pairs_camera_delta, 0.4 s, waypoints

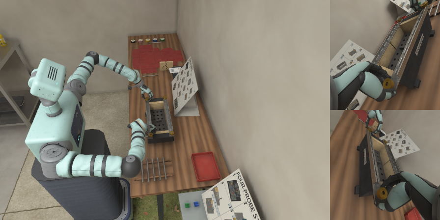R -90 156 1288, 0 71 70, 63 -55 55, 28, tips 14 20 104, 21 60 105, 5 60 105. L -132 -86 1524, -2 69 72, -96 -22 19, 27, tips 15 -19 104, 21 -59 105, 5 -59 105. Base. Camera 2026, 0 -70 -72

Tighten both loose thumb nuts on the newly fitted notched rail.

R: position x=+2 y=-1 z=+1 rotation rx=+0.1 ry=-28.4 rz=-28.3 grip=+1 thumb thumb_x=-1 thumb_y=-1 thumb_z=+1 index index_x=+0 index_y=-1 index_z=+0 middle middle_x=+0 middle_y=+0 middle_z=+0 | L: position x=+1 y=+0 z=-1 rotation rx=-0.3 ry=-27.7 rz=-29.2 grip=+1 thumb thumb_x=-1 thumb_y=+1 thumb_z=+0 index index_x=-1 index_y=-1 index_z=+0 middle middle_x=+0 middle_y=-1 middle_z=+0 | base forward=+0 left=+0 turn_left=+0.0
